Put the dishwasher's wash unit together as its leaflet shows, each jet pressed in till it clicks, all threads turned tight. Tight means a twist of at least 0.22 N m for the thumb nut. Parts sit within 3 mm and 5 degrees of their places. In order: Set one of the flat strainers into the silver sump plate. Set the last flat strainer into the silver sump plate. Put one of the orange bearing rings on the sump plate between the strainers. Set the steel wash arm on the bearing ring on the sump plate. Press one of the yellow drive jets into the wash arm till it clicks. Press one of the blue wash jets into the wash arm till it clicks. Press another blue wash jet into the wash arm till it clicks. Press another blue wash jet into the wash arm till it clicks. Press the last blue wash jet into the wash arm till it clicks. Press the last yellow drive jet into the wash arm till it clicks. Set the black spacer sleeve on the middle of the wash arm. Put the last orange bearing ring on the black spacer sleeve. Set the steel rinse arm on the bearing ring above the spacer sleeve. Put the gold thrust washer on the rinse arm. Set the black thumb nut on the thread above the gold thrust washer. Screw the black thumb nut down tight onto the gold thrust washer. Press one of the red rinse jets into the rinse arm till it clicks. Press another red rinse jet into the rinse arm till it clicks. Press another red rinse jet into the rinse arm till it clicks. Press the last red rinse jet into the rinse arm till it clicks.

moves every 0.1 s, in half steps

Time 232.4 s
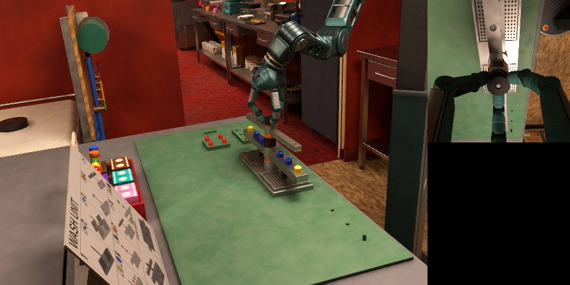C522 R531606556500600500592500462026t500478651i519511651m482511651e586563603

R500498500500616500500
R500498500500610500500
R500498500500596500500t500510496i488493495m512493494
R501498502500572500500t500502499i498499499m502499499
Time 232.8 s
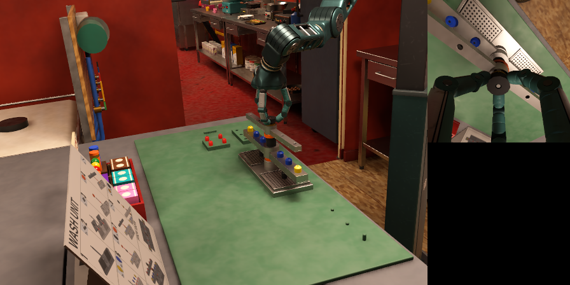C522 R531606556500600500543500410027t500478651i519511651m481511651e579547593

R501498502500538500500t500499500i501500500m499500500
R501498502500500500500t500499500i501501500m499501500
R500500500500466500500t500498500i501501500m499501500
R502500499500432500500t500498500i502501500m498501500
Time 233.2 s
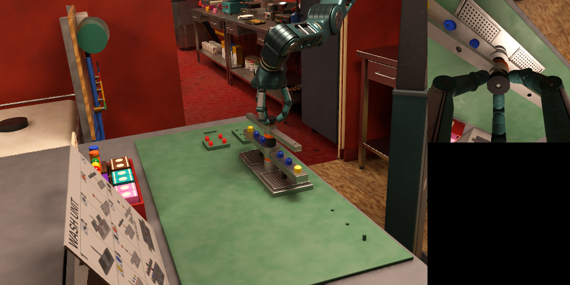C522 R531606556500600500548500412032t500475652i521512652m479512652e578544593

R503500501500408500500t500494500i505503500m495503500
R501502502500394500500t500493500i505503500m495503500
R501502502500386500500i504502501m496503501
R501500502501382502500t500498501
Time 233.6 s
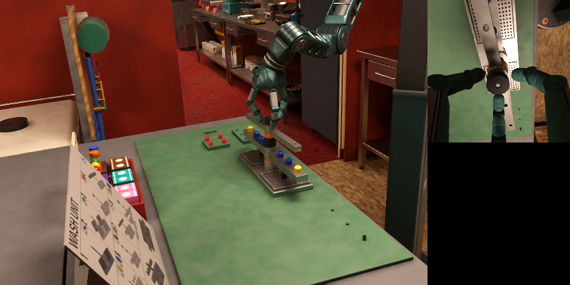C522 R531606556500600500596499470044t500468652i526515652m474515652e586561601

R499500503501384502500t500503501i498499501m502499501
R499500503500390500500t500506500i496498500m504498500
R499500503500402500500i496497500m505497500
R498498501500426500500t500505500i495497500m505497500
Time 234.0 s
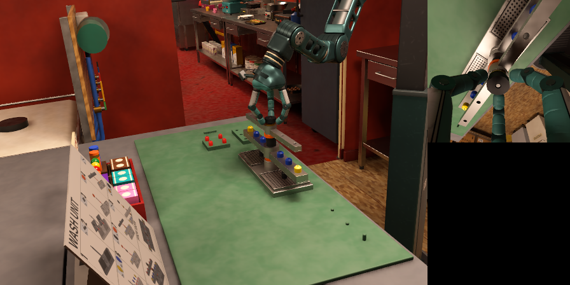C522 R531606556500600500591500542035t500474652i523513652m478513653e588570610

R498498501500452500500t500505499i494497498m506496498
R500500500500478500500t500500501i499500500m501499500
Rt500503499i495497498m505497498
Rt500509497i489493495m511494495
Rt500513494i483490492m516491492
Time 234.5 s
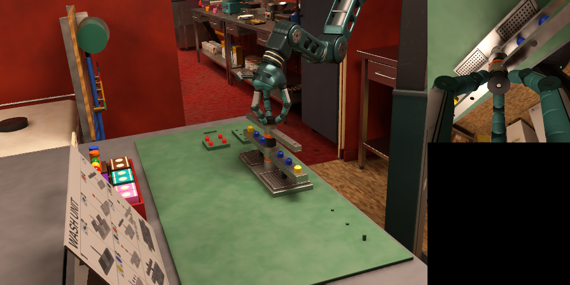C522 R531606556500600500583500555028t500477652i520512652m482511652e587571612

Rt500510496i486492494m513493494
Rt500508497i488493495m511493495
R500500500
Rt500507497i489494495m510494495
hold
Ri490494495
hold
Ri489494495
R500502500500510500500
R500500500500526500500t500508497i488493495m511494495
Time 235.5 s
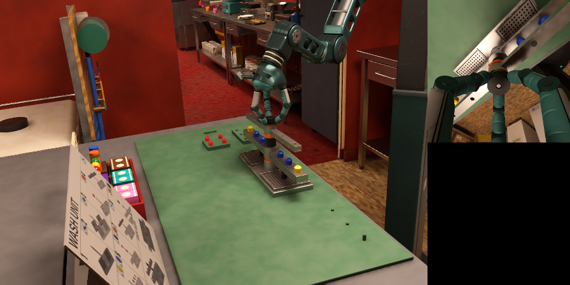C522 R531606556500600500585500553028t500478652i520511652m482511652e587571612

R500500500500554500500
R500502500500582500500
R500502500500602500500
R500502500500612500500
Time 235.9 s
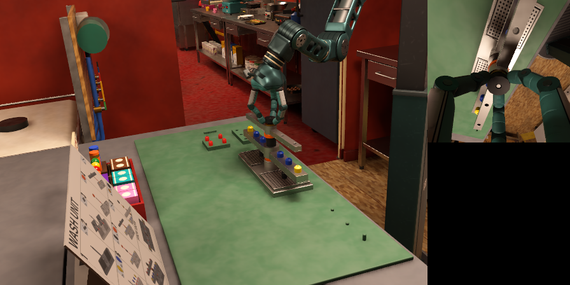C522 R531606556500600500600500504027t500477652i520511652m482511652e587567606

R500502500500616500500
R500502500500618500500t500507497i489494495
R500502500500614500500
R500502500500608500500t500506498i490495496m509495496
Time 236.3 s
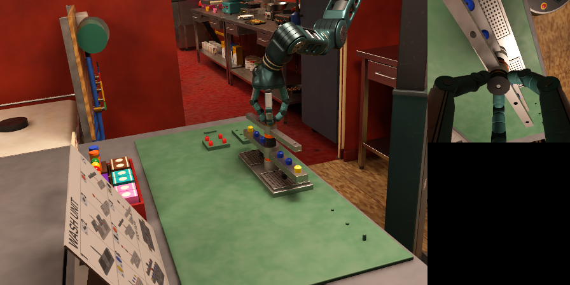C522 R531606556500600499571499430028t500477652i520511652m482511652e582554597

R500500500502586499500t500503499i496498498m504498498
R498500501502560499500t500499500i500500501m499500500
R500502500500522500500i501500500
R501502502500488500500t500498500i501501500m499501500
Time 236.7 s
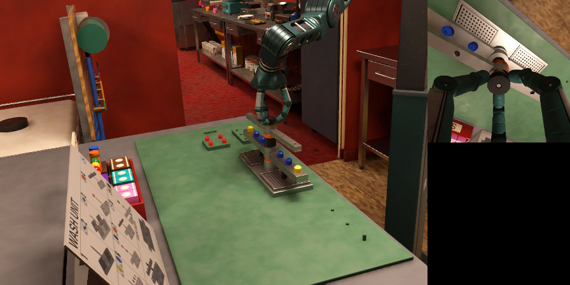C522 R531606556500600500534500406031t500476652i521512653m481511652e577539591

R501502502500450500500t500498500i501501499m498501500
R500500500500420500500t500496500i503502500m497502500
R503500501500400500500t500495500i505503500m494504500
R501500502500390500500
